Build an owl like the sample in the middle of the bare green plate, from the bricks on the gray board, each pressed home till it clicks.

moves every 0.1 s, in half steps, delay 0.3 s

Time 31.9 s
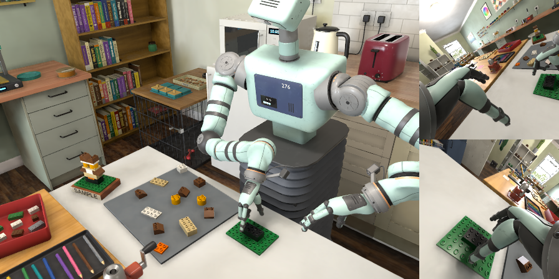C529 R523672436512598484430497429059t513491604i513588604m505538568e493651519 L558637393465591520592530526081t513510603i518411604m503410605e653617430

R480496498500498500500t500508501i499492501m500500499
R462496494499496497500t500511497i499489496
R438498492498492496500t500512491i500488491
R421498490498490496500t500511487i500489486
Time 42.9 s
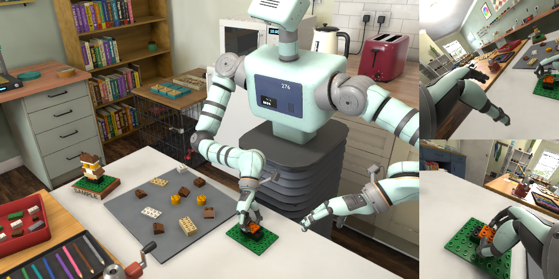C529 R524679435529588463430493429017t514519591i514558592m505538554e486654529 L558637393465591520592530526081t513510603i518411604m503410605e653617430

hold
R501498503t499501499i500497499
R501496503t499500500i500499500
Rt500499500i500501500
R501494503499500502500t500498500i500502500
R501484503500500509500t500497500i500503500
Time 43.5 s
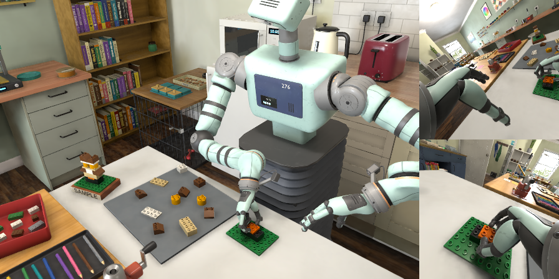C529 R524679435529588463430493429017t514518591i514558592m505538554e486654529 L558637393465591520592530526081t513510603i518411604m503410605e653617430

R502474501500502516500t499495500i499506500m500500502
R498472496501504523500t499494500i499507499m500499504
R491476492501504531500t499496500m500500505
R489480491502504533500m500500505
R490478490500506532500m500500504
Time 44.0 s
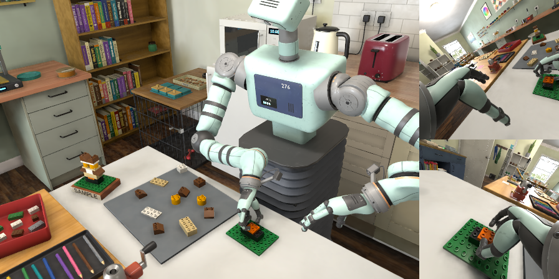C529 R524677435523590463430489430021t514515591i514561592m505538554e488654528 L558637393465591520592530526081t513510603i518411604m503410605e653617430

R489480491501508531500e516486472
R489480491501508531500m500500502
R490478490501508531500m500500501
R490480490501510531500e512480470
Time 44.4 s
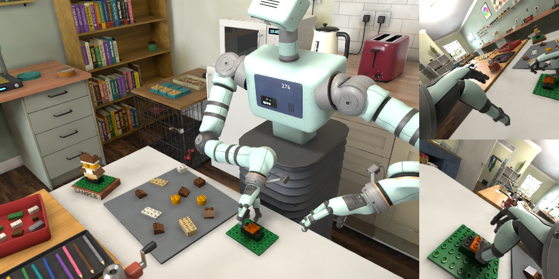C529 R521672432500593463432473432028t513511591i513567591m505537560e492653522 L558637393465591520592530526081t513510603i518411604m503410605e653617430

R487482490500508525500e503472467
R487482490500506521500e497472473
R493486496500504512500e499482481
hold
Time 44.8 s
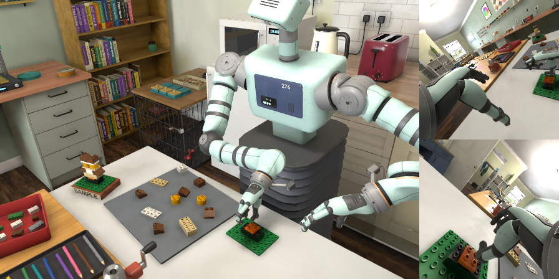C529 R518669429475590465436458436028t513511591i513567591m505537562e495649516 L558637393465591520592530526081t513510603i518411604m503410605e653617430

hold
hold
Ri500501502m500500501
Rt501497506i500506508m500500510
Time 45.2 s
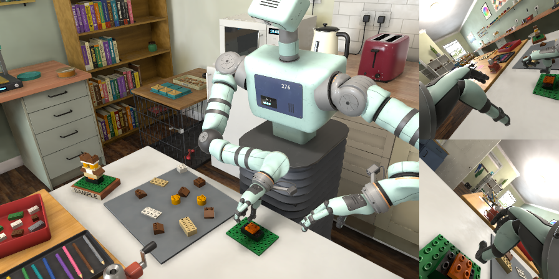C529 R516666428466588466438452438028t513511591i513567591m505537562e495646513 L558637393465591520592530526081t513510603i518411604m503410605e653617430

Rt503489512i502514513m499511529
Rt502482512i503517511m498537540
Rt499482507i504513505m499549532
Ri503505501m500542514
Rt498495499i502503499m500521501
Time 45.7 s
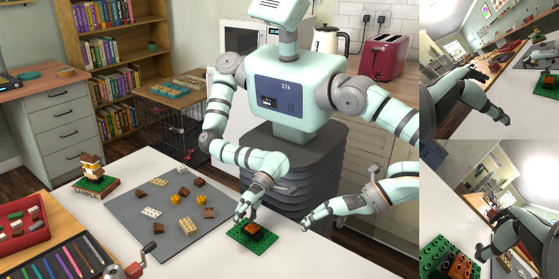C529 R516666428466588466438452438042t515505600i514578603m504540582e495646513 L558637393465591520592530526081t513510603i518411604m503410605e653617430

Rm500509499
hold
hold
hold
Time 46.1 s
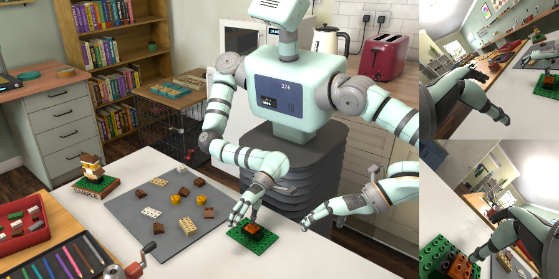C529 R516666428466588466438452438080t513490603i517588605m504587605e495646513 L558637393465591520592530526081t513510603i518411604m503410605e653617430

R499510502e494492494
R499522502e491486492
R499518502e494490494
R499512502e499496497
R498512503e501500498
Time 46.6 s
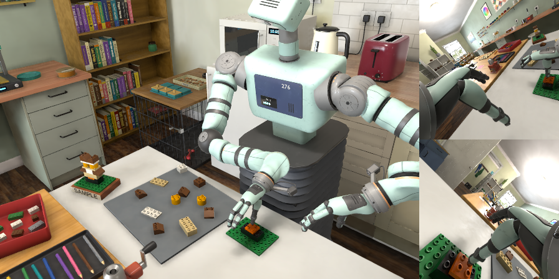C529 R516668428466588466438452438080t513490603i517589604m504589605e494645512 L558637393465591520592530526081t513510603i518411604m503410605e653617430

R498512503
R497514501
R496516500t500498499
R496518500t501497499
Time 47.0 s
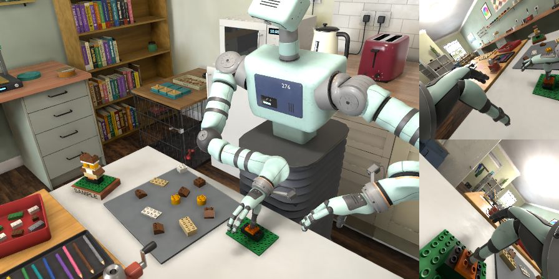C529 R516671428466588466438452438080t512490603i517589604m504589605e493644512 L558637393465591520592530526081t513510603i518411604m503410605e653617430

R496516500t501496499
R496510500
R496500502t501495498
R498490503t502495498
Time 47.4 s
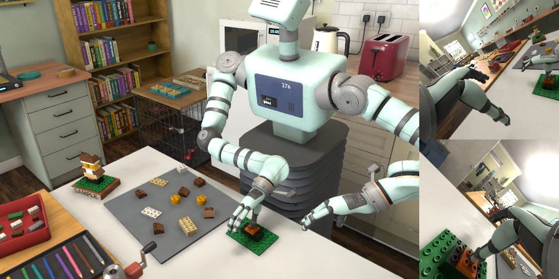C529 R516671428468589467437454437080t512492604i517589604m504589605e494644512 L558637393465591520592530526081t513510603i518411604m503410605e653617430

R500480504
R500480504t500499500
R501488503t499502501
R501494503
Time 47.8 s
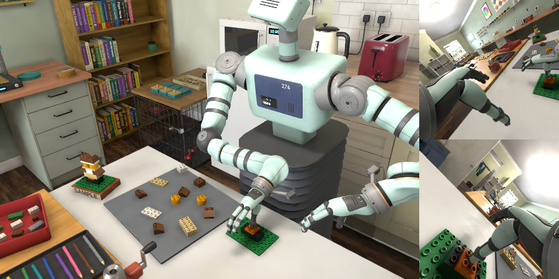C529 R516671428467589467437454437080t513488603i517589604m504589605e493644512 L558637392465591521592530526081t513510603i518411604m503410605e653617430

hold
R496498502498500499500t500503501i500493501m500497500
R481496510500502491500t500508501i500487501m500492500e481496505
R461494517503504483500t500512501i500485501m500488500
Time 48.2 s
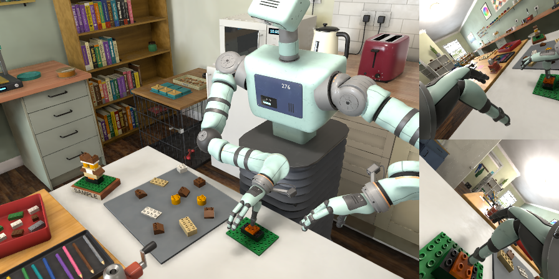C529 R516668428466588466438452438080t513489603i517589604m504589605e494644512 L558637393465591520592530526081t513510603i518411604m503410605e653617430

R441496524505506475500t500512500i500489500m500488500
R423498530506510469500t500512500m500489500e445504540
R411498535504510468500t500505500i500496500m500498500e437500547
R406500536503510467500t501519499i500487499m500494499e435498553
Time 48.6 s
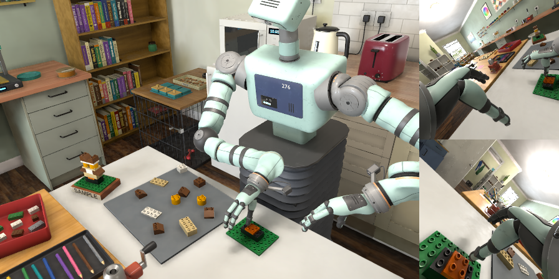C529 R513668429470589467435455438075t513494604i517579605m504584605e489644514 L558637393465591520592530526081t513510603i518411604m503410605e653617430

R405504538503512467500t500502500i500499500m500499500e440496558
R408506537500512468500t500515498i500493499m500493499e447494557
R422510532499512469500t499494500i500506500m500499500e461496549
R441514524500512475500e475496536
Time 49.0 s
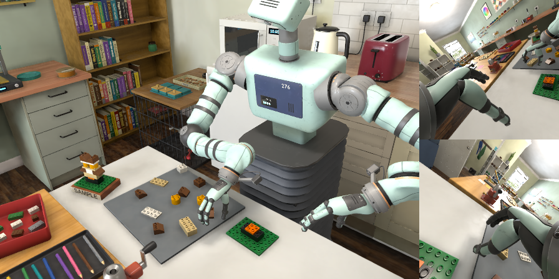C529 R493669436493596472421477443050t513509604i517568605m504574605e476645525 L558637393465591520592530526081t513510603i518411604m503410605e653617430

R466514515500508484500
R484510507499504490500
R495504504
R499500502500502500500
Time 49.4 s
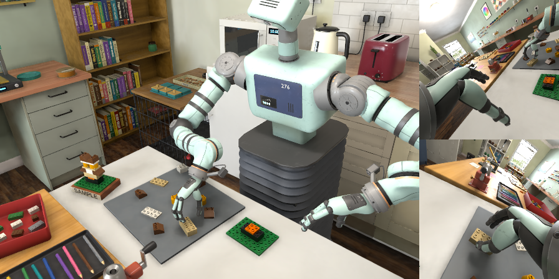C529 R477672443512595472413496450044t513512604i517568605m504570605e466644536 L558637393465591520592530526081t513510603i518411604m503410605e653617430

hold
hold
R498518503t500504500i500497500m500498500
R498536503t500506500i500494500m500495500
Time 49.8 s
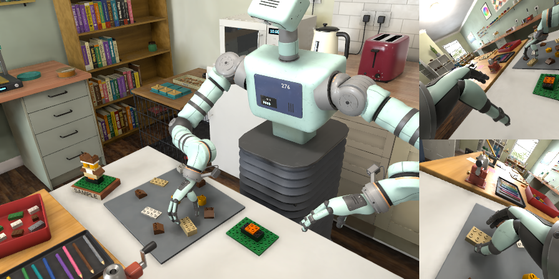C529 R475673443516595471412500452049t512508604i517570605m504570605e466644538 L558637393465591520592530526081t513510603i518411604m503410605e653617430

R498532503
R499520502t500505500i500495500m500495500
R501510503t500504500i500495500m500496500
Rt500504500m500496500
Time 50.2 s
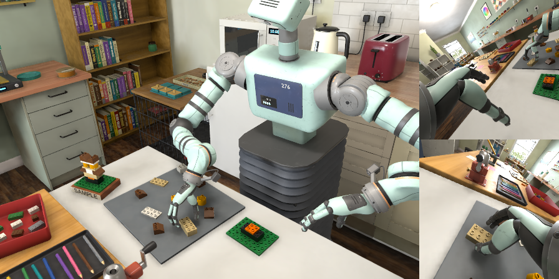C529 R475678444515595472412500452044t512511604i517568605m504568605e467646539 L558637393465591520592530526081t513510603i518411604m503410605e653617430

Rt500504500i500496500m500496500
Rt500504500i500496500m500496500
Rt500504500m500496500
Rt500499500i500501500m500496500
